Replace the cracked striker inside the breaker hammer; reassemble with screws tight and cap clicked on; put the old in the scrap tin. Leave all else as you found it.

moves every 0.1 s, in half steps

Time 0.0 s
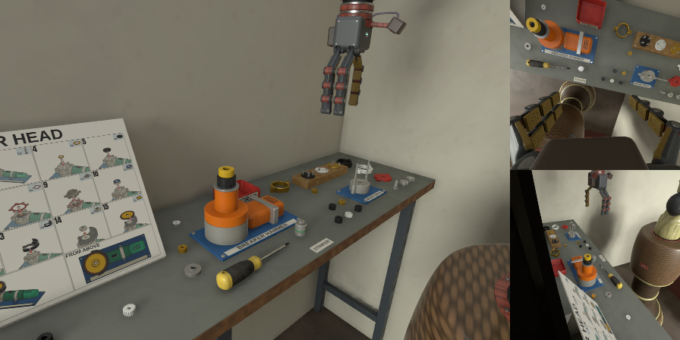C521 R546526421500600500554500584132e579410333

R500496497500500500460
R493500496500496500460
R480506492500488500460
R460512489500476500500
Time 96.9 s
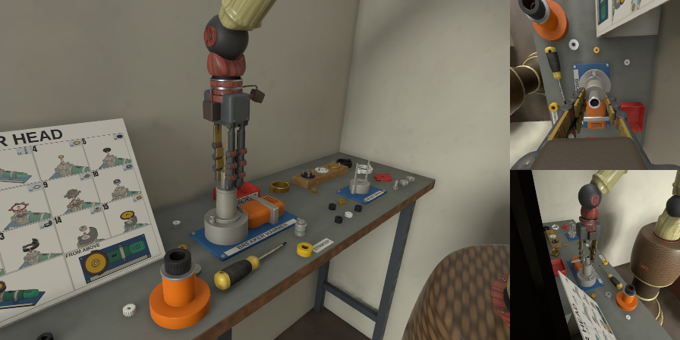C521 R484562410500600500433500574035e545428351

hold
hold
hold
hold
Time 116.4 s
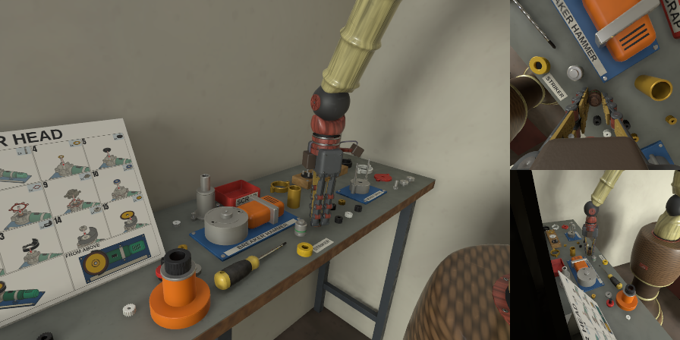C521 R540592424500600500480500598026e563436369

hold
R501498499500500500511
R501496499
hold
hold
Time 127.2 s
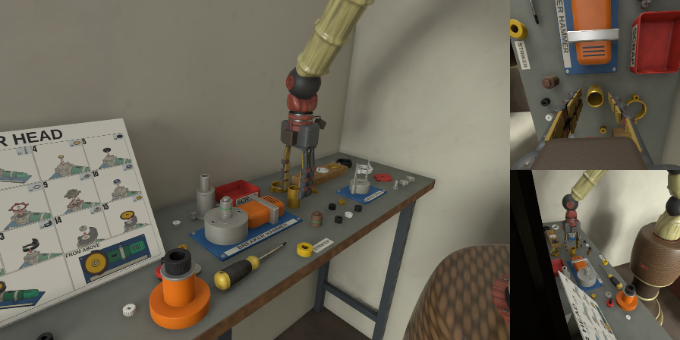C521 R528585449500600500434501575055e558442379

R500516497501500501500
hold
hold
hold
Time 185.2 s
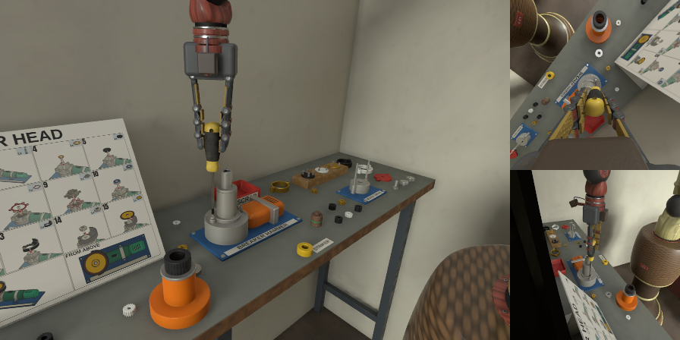C521 R478540403500600500400500498031e549421343

R503514500500474500500
R503512497500542500500
R503504497500594500500
R501502496500624500500
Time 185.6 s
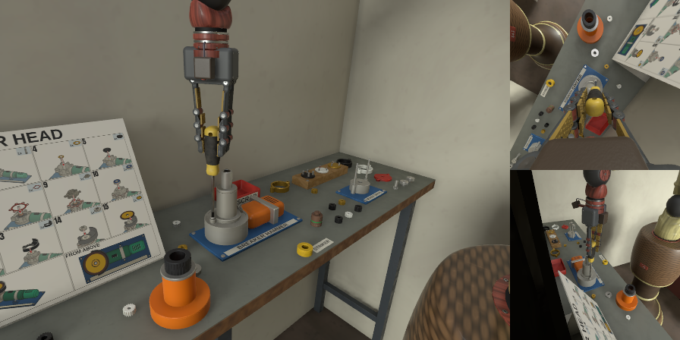C521 R478542403500600500406500533031e548421343

R500502497500630500500
R499502499500630500500
R500502500499630501500
R500502500500630503500
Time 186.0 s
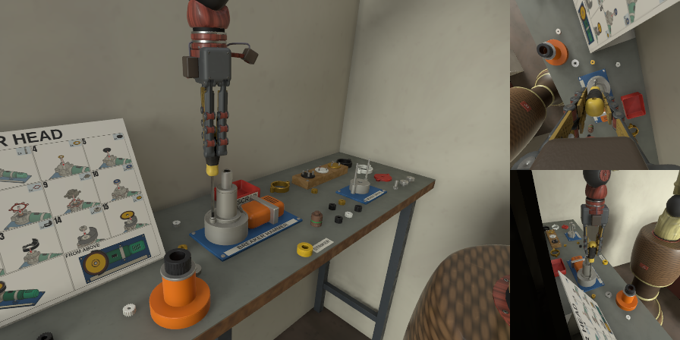C521 R477542403500600500466500594031e547422343

R500502500500630503500
R500502500501630501500
R500502503501630501500
R500502503501630501500
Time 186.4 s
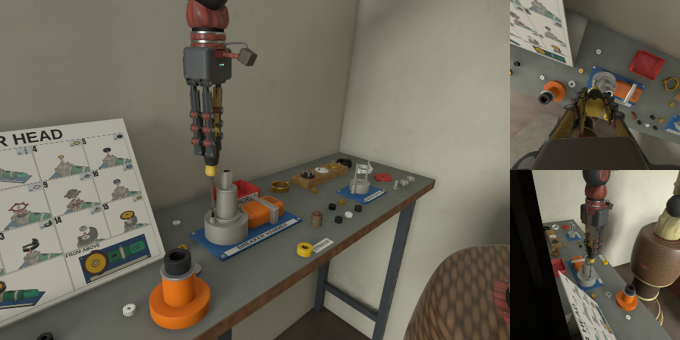C521 R477542403501600500542500591031e547422344

R501502504501630501500
R503502503501630501500
R503502503501630501500
R503502503503630500500
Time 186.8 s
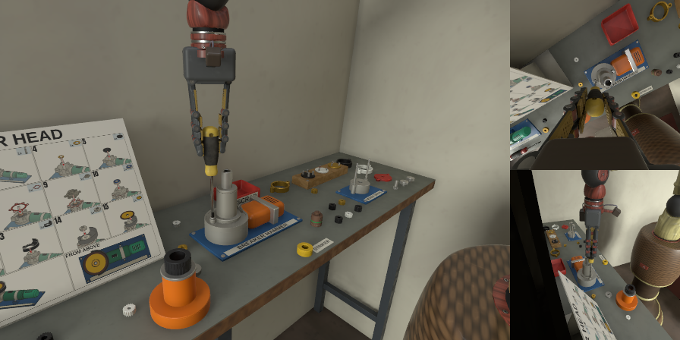C521 R477542403500600499599500514031e547422344

R503502503503630500500
R506502503503630500500
R506502503501630501500
R507502501503630500500
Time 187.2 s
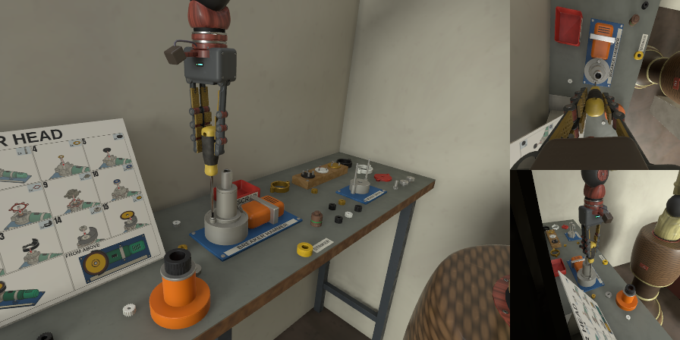C521 R477542404499600499574500432031e547422344

R506502500501630499500
R506502500501630499500
R506502500501624499500
R506502500500582500500
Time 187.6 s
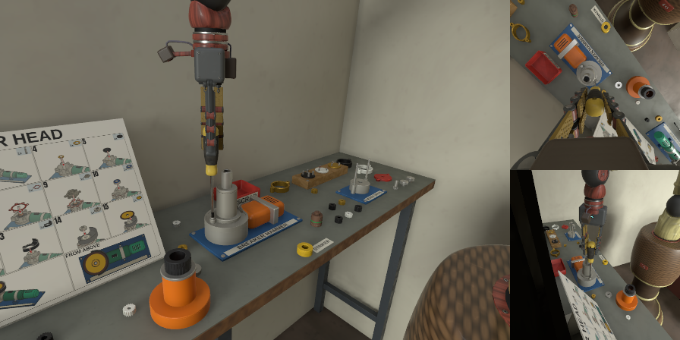C521 R477542404500600500497500400031e547422344

R506502500500536500500
hold
hold
R503492500501500499500
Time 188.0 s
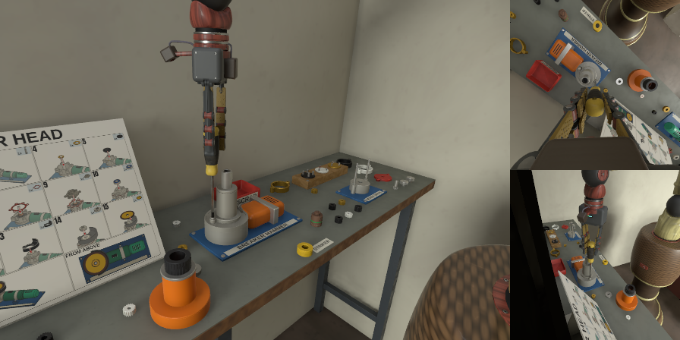C521 R477542404499600500491500400031e548422344

R501486499501492499500
R501484499501450499500
R501488499500404500500
R501494499500378500500
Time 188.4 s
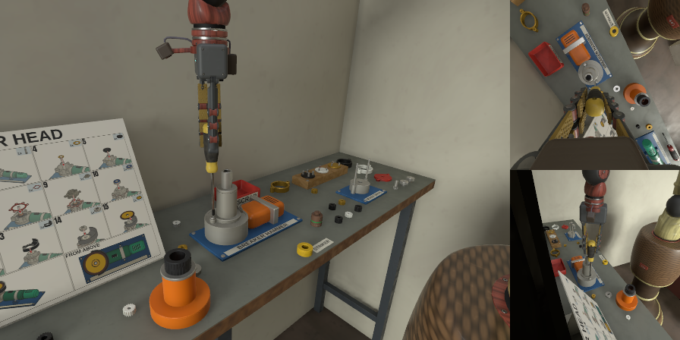C521 R477540404500600500523500403031e548421343

R500496500499374501500
R500496500499372501500
R501496499500372500500
R501496499501372501500
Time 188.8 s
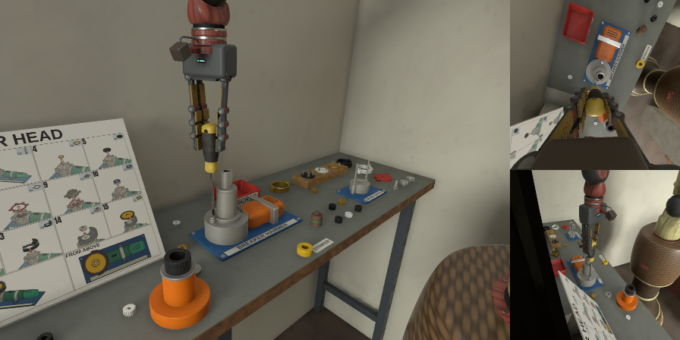C521 R477540404500600500590500456031e548421344

R501496496501372501500
R501496496500372500500
R503496497500372500500
R504496499500372500500
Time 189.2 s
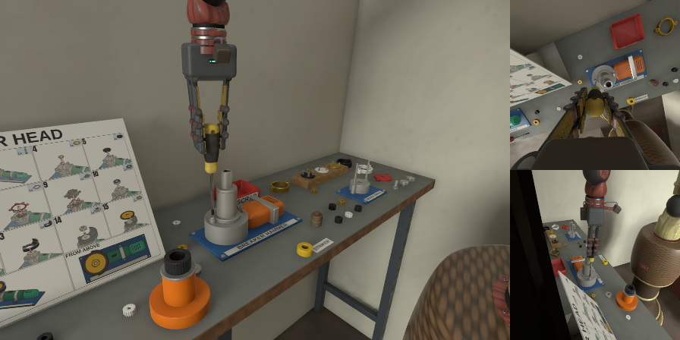C521 R477540403500600500586500551031e548421343

R504496499500372500500
R506498497500372500500
R504498499500372500500
R504496499500370500500
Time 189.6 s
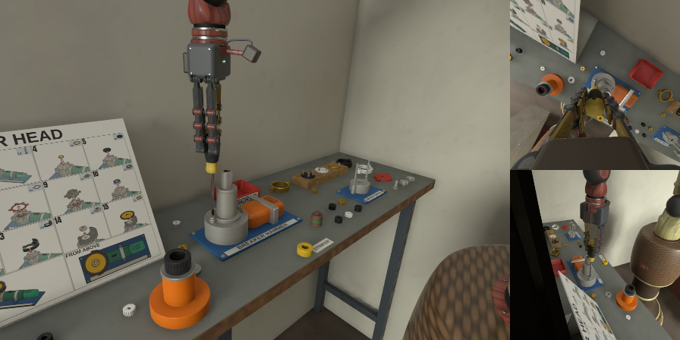C521 R477540403500600500526500597031e548421343

R504496499500370500500
R504496499500372500500
R504496501501372501500
R504496501501372501500
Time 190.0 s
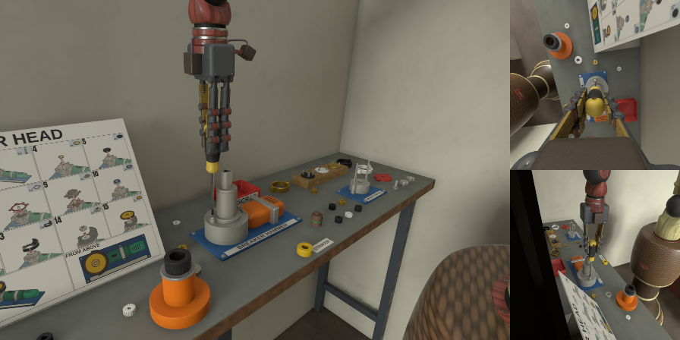C521 R477540403500600500432500573031e548421343

R504496501500372500500
R504498501500372500500
R501500501500380500500
R503506500500420500500
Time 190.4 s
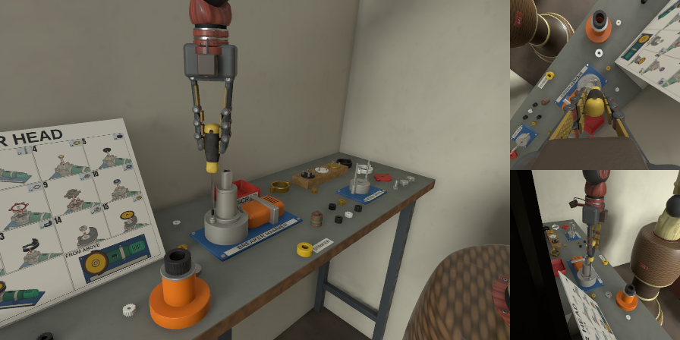C521 R478540404500600500400500507031e548421343

R504512499500474500500
R503510497501544501500
R503504497500596500500
R501502499500622500500
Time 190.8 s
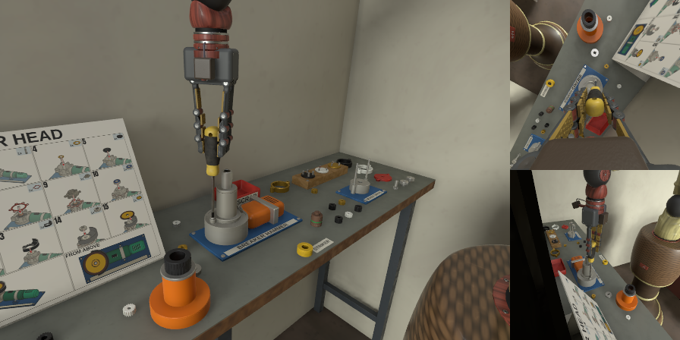C521 R478542403500600500406500533031e548422343

R501502499500628500500
R501502499500630500500
R500502497500632500500
R500502500500632500500
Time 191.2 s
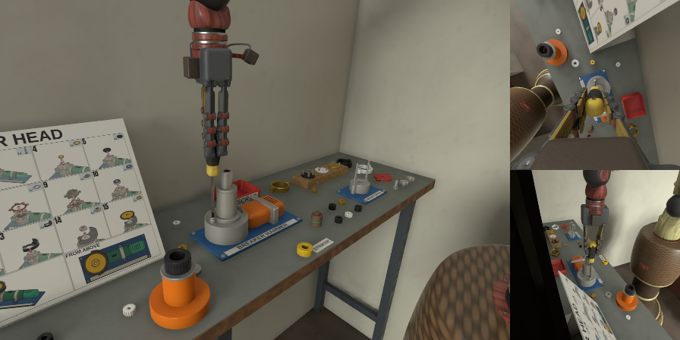C521 R477542403500600500456500590031e547422344

R500502500501630501500
R501502501501630501500
R501502501501632501500
R501502501501632501500
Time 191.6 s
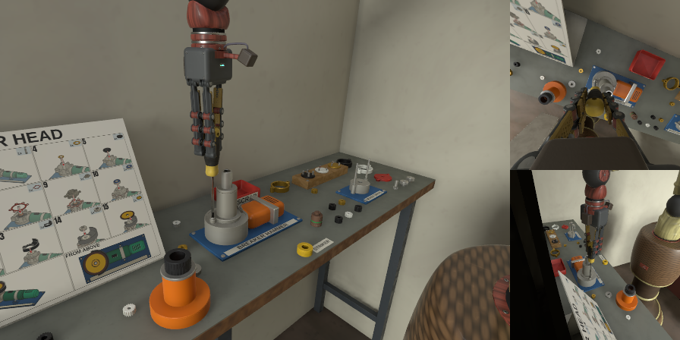C521 R477542403500600500552500585031e547422344

R501502501501630501500
R501502501501630501500
R503502503501632501500
R503502503501632501500
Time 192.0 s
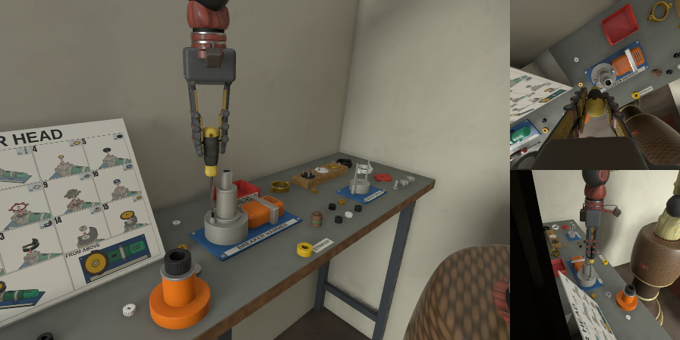C521 R477542403500600500599500515031e547422344

R503502503501628501500
R503502503500604500500
R504502501500576500500
R503502500501544501500
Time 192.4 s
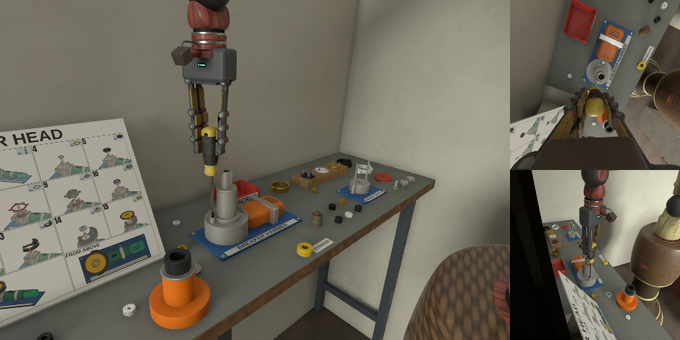C521 R477542404500600500590500456031e547422344

hold
R503502500
R503502500500508500500
hold
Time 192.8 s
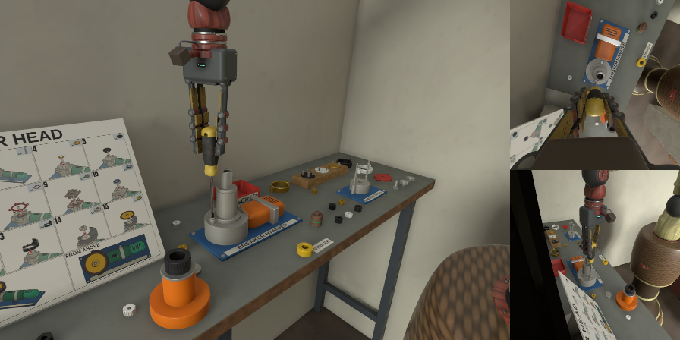C521 R477542404500600500588500453031e547422344

hold
R503498500500492500500
R503492500500480500500
R503484500500482500500
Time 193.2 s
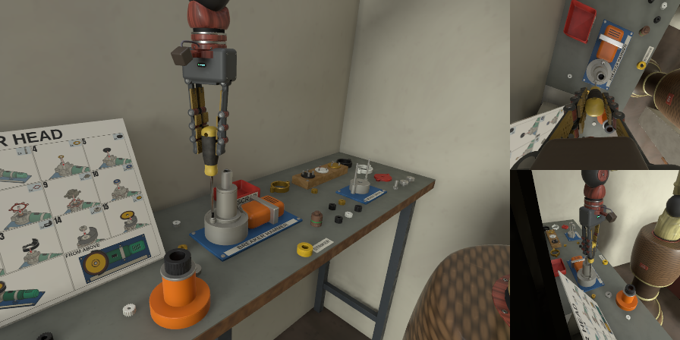C521 R477542404500600500592500461031e547422344

R506476497501484501500
R513474490501452501500
R520476483500412500500
R528482483500388500500
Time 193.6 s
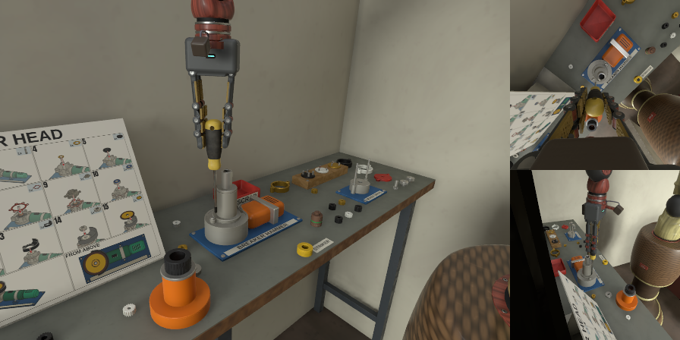C521 R479538402500600500600500501031e550420342

R533486487500382500500
R544490496500382500500
R550494504501382499500
R551496517500382500500
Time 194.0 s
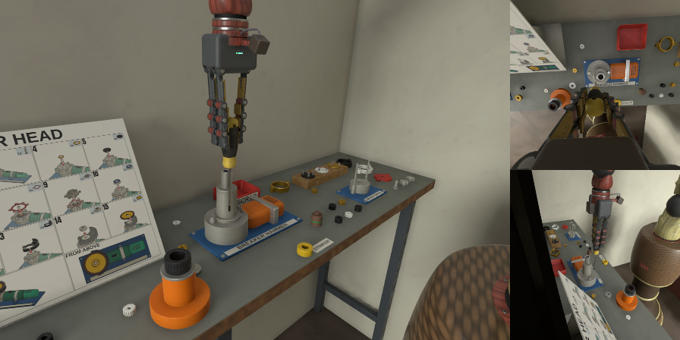C521 R486537401499600500575500566031e555417339

R542496528500382500500
R534498540500382500500
R526498542501382499500
R513496541501380499500
